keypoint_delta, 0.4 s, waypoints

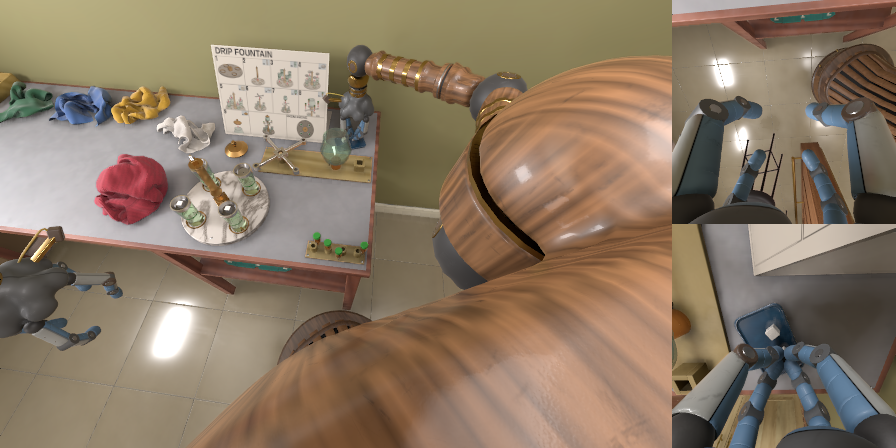R 75 725 793, 0 100 0, 80 0 60, 7, tips 0 -13 179, 14 0 179, 0 13 179, -13 0 179. L -534 558 91, 0 100 0, 83 0 55, 90, tips 0 55 179, 55 0 179, 0 -55 179, -55 0 179. Base. Camera 1608, 0 89 47, 100 0 0

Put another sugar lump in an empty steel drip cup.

R505500498502500503494500497t500500499i499500499m500499500r501500500 L500500500495500497503500502t500500500i500500500m500500500r500500500 B500500501
